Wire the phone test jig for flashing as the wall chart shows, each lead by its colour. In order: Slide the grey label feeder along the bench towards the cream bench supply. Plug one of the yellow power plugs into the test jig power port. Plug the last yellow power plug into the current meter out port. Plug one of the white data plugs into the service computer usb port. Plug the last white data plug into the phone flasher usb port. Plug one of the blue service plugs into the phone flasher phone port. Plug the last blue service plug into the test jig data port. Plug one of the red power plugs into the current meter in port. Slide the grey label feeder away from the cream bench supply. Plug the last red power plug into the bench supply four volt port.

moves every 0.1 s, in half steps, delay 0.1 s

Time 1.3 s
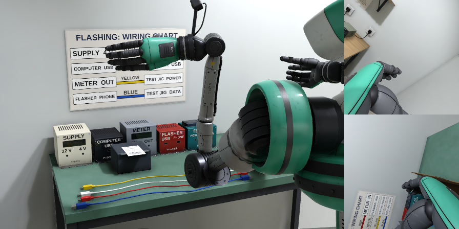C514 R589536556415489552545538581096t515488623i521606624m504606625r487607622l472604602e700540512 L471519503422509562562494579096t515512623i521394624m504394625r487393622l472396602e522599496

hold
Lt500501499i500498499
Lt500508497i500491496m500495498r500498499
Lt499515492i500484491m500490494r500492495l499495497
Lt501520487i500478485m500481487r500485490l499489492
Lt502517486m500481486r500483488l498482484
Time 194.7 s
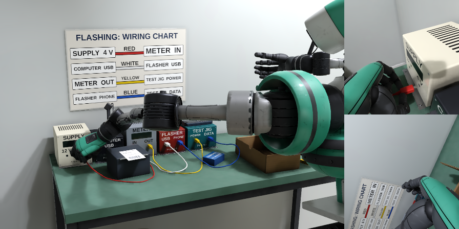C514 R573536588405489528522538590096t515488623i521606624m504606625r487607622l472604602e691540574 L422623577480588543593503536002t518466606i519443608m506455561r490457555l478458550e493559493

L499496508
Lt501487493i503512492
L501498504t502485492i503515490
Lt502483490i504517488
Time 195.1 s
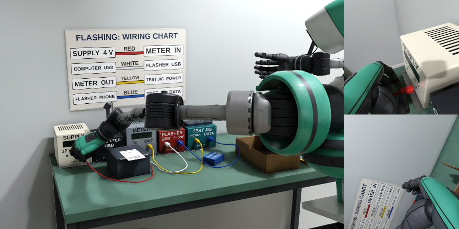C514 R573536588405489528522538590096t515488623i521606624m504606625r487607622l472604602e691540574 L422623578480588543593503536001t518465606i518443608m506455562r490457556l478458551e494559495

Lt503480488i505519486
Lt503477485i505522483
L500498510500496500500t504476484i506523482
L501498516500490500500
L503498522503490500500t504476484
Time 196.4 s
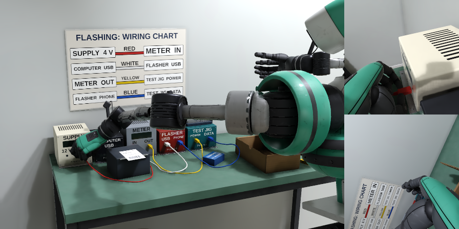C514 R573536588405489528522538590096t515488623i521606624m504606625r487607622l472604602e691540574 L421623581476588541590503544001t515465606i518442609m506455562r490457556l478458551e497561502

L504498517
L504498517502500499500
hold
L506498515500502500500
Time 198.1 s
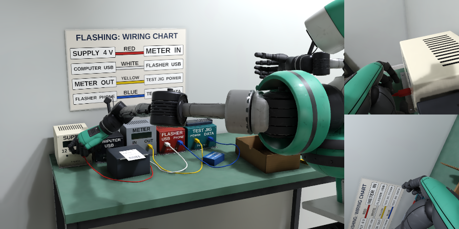C514 R573536588405489528522538590096t515488623i521606624m504606625r487607622l472604602e691540574 L422618582475588540588503547026t515481608i516422608m506457569r490459560l478459555e497558501

L555466515483514507500t499504504i500498505l500500502
L566478525481516508500t500501500m500500501
L566488525481514508500t500501500r500500501
L554498521489508505500t501500500m500500501l501500501
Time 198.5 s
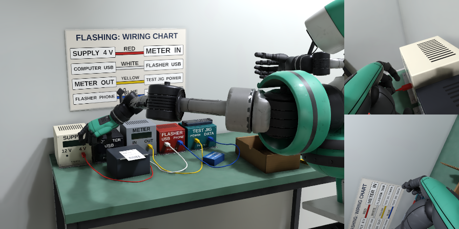C514 R573536588405489528522538590096t515488623i521606624m504606625r487607622l472604602e691540574 L432610584474591533591512539039t514490615i515415616m506457573r490460565l478460558e495554498

L540504516
L528506509
L519506506l500501501
hold
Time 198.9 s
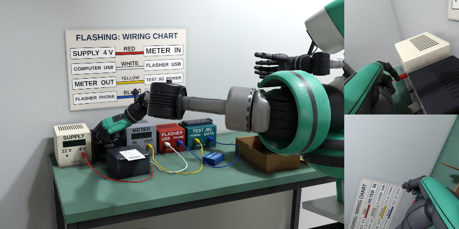C514 R573536588405489528522538590096t515488623i521606624m504606625r487607622l472604602e691540574 L442610587473591530592516535039t515490615i515416616m506457574r490460566l479460559e496553500

hold
L500498500
hold
L500500500t500502503i500497504
L497504495499500498500t500506508i500495509
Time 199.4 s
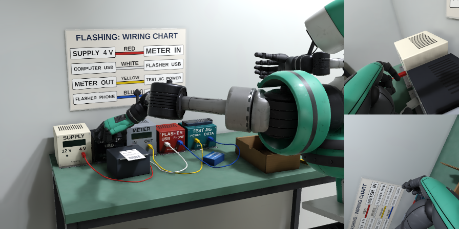C514 R573536588405489528522538590096t515488623i521606624m504606625r487607622l472604602e691540574 L443611588473591530592516535039t515490615i515415616m506457574r490460566l479461559e496553500

L493508490497500500500t498506508
L489512488497500500500t499504505i500497504
L489516488t502502502
L494520492
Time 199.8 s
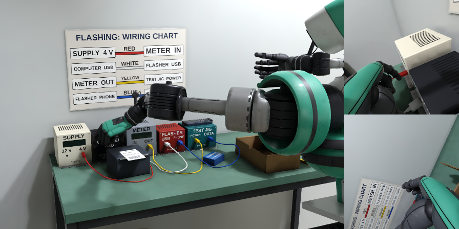C514 R573536588405489528522538590096t515488623i521606624m504606625r487607622l472604602e691540574 L441613586474592528592516535049t514497624i515409625m506457574r490460566l479461559e496554500

L499520498e502500506
L497518500t499501500
L494510499
L489506498
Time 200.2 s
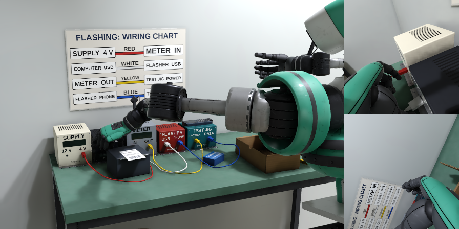C514 R573536588405489528522538590096t515488623i521606624m504606625r487607622l472604602e691540574 L440617585474592528592516535050t516498624i515409625m506457574r490460566l479461559e496554500

L484506499
L484506499
L489506498500500500500
L492504499l501499501
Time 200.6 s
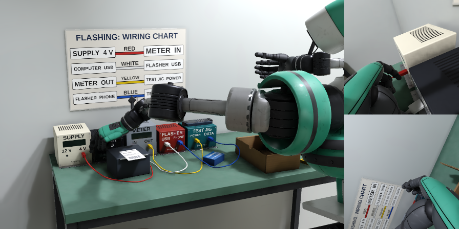C514 R573536588405489528522538590096t515488623i521606624m504606625r487607622l472604602e691540574 L438617585474592528592516535052t514500624i515409625m506457574r490460566l479461559e496555501

Lt502498500l501499502
Lt502497500
Ll500500502
Lt502497501
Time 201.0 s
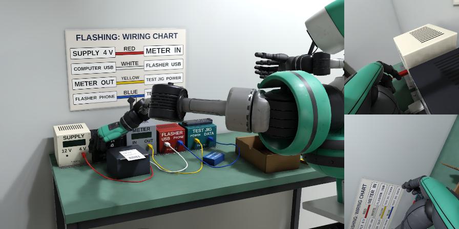C514 R573536588405489528522538590096t515488623i521606624m504606625r487607622l472604602e691540574 L438617585474592528592516535051t514499624i515409625m506457574r490460566l480461559e496555501

hold
hold
L499504496496498501500t501497500
L501504492488496501500t501497500
L501502492484496501500l499500501
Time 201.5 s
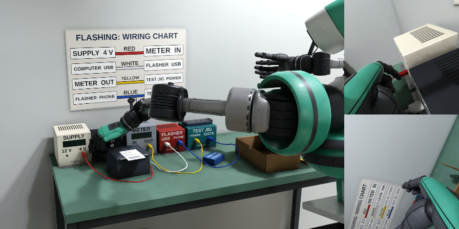C514 R573536588405489528522538590096t515488623i521606624m504606625r487607622l472604602e691540574 L438618585473593526592517535051t516499625i515409625m506457574r490460566l479461560e497555502

L500500493484496501500
L497500495487498502500t499498500l500500499
L494502499
L493500505498498501500t499498500
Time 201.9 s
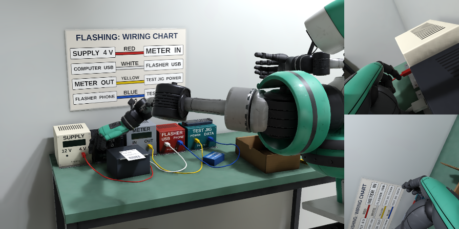C514 R573536588405489528522538590096t515488623i521606624m504606625r487607622l472604602e691540574 L438618583472595515591521535050t516498624i515409625m506457574r490460566l478461561e499556506

L493500507
L494500509
L496500508
L496498505500500500500t505497501
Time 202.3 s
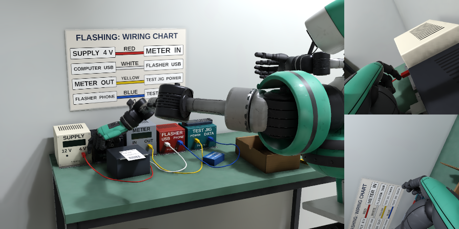C514 R573536588405489528522538590096t515488623i521606624m504606625r487607622l472604602e691540574 L437618584472595513591522536051t511499624i515409625m506457574r490460566l479461560e501557508

Lt507497501
Lt508496501
Lt509496501
Lt510495501
L499500506t510495501
L497500509t511495501
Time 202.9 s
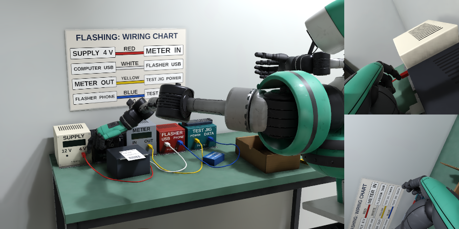C514 R573536588405489528522538590096t515488623i521606624m504606625r487607622l472604602e691540574 L436618584472595513591522535052t511500624i515409625m506457574r490460566l479461560e501557509

Lt512494501
Lt513494502
Lt514494502
Lt515493501
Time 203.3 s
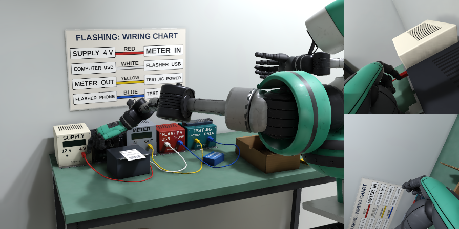C514 R573536588405489528522538590096t515488623i521606624m504606625r487607622l472604602e691540574 L436618585472595513591522535052t510500624i515409625m506457574r490460566l479461560e502557509

Lt516493501
L498498504t517492501
L502496499t517492501
L507490495
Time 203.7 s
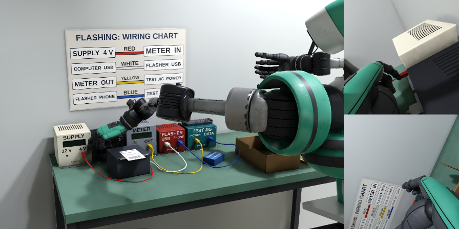C514 R573536588405489528522538590096t515488623i521606624m504606625r487607622l472604602e691540574 L436618584472595513591522534051t512499624i515409625m506457574r490460566l479461560e501557509

L507470495t515492500
L507450495503498500500
L506436488507498500500
L507432475512500496500t495501500
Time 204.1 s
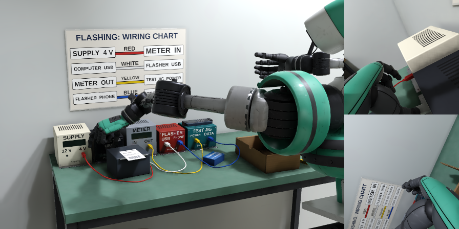C514 R573536588405489528522538590096t515488623i521606624m504606625r487607622l472604602e691540574 L438611583472595514591522535045t527493625i515409625m506457574r490460566l479461560e499553505

L510430454521500492500t489505500
L515430438529502489500t489506500
L517432434531502488500
L515438441531502488500
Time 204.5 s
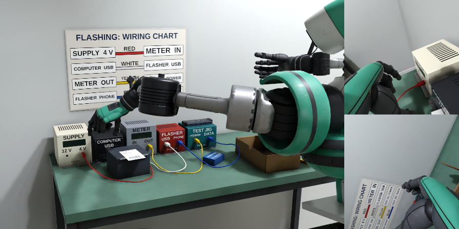C514 R573536588405489528522538590096t515488623i521606624m504606625r487607622l472604602e691540574 L441596573477592531592511537049t517497625i515409625m506457574r490460566l479461560e491547487

L512456458523502491500
L509472474513502494500t499501500
L505486489505500497500
L500494497502500499500
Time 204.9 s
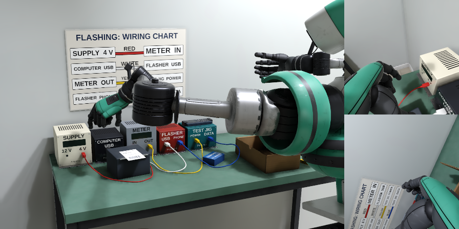C514 R573536588405489528522538590096t515488623i521606624m504606625r487607622l472604602e691540574 L444587565482588544593500537050t515498625i515409625m506457574r490460566l479461560e489547470

hold
hold
hold
hold
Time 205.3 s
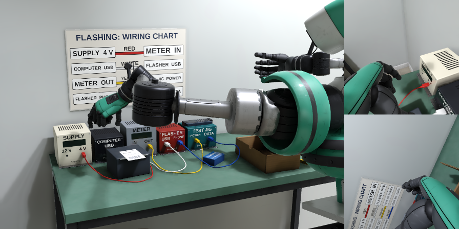C514 R573536588405489528522538590096t515488623i521606624m504606625r487607622l472604602e691540574 L443587565482588544593500537051t515498625i515409625m506457574r490460566l479461560e489547469

hold
hold
hold
hold
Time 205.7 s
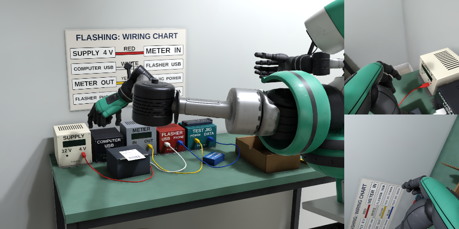C514 R573536588405489528522538590096t515488623i521606624m504606625r487607622l472604602e691540574 L443587565482588544593500537051t515498625i515409625m506457574r490460566l479461560e489547469

hold
hold
hold
hold
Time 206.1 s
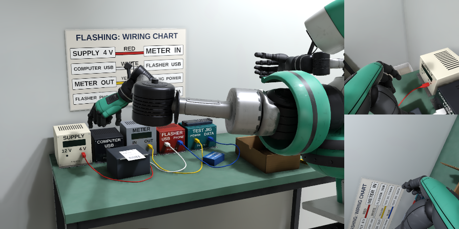C514 R573536588405489528522538590096t515488623i521606624m504606625r487607622l472604602e691540574 L443587565482588544593500537051t515498625i515409625m506457574r490460566l479461560e489547469

done
